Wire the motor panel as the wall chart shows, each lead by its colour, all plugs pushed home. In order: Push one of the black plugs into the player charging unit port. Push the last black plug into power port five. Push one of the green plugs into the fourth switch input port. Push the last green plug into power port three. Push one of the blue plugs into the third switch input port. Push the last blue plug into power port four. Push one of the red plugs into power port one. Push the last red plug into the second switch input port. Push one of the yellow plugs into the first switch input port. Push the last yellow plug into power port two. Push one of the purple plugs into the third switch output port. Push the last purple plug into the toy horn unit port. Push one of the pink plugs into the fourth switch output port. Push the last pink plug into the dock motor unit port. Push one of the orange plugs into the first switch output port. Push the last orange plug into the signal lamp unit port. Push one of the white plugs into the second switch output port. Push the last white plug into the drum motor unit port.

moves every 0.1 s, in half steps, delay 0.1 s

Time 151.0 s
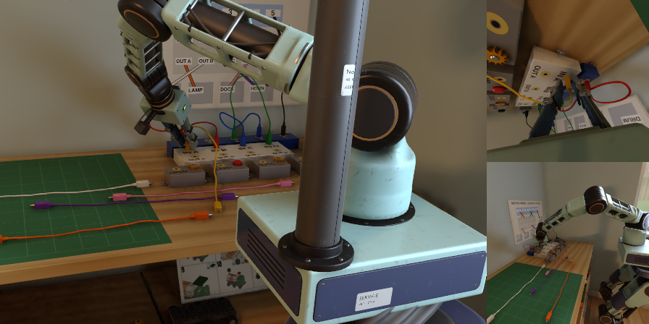C519 R467611593527574562408500540024e465518473

R496482491
R494472484498500499500
R491464479496500501500
R489458478493498502500
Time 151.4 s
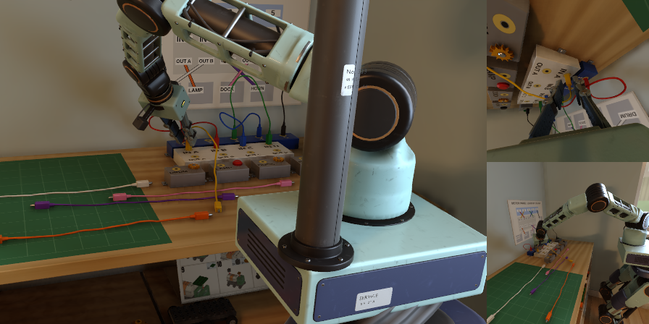C519 R466606590526574561408500540024e465513470

R490454476488494505500
R492454475481492507500
R497458472475492509500
R503466468470490510500
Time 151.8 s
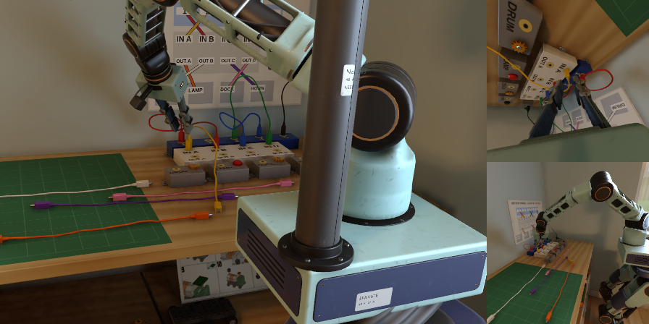C519 R464596585521582554406500535024e473499471

R511474461466488511522
R517484455466488511500
R522492452466488511500
R525498447464486509500
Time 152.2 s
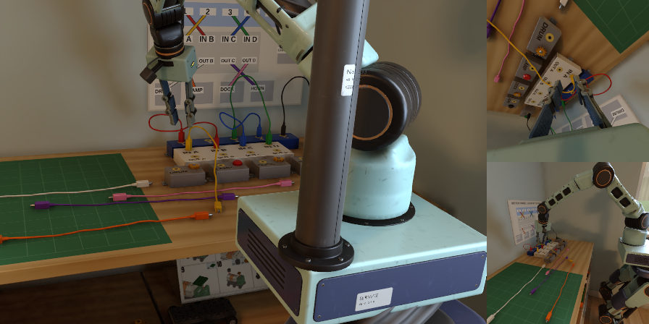C519 R467591576510594534404500527042e487486477

R528500445464486509500
R527500441462488508500
R529500442463488506500
R528502444463488506500
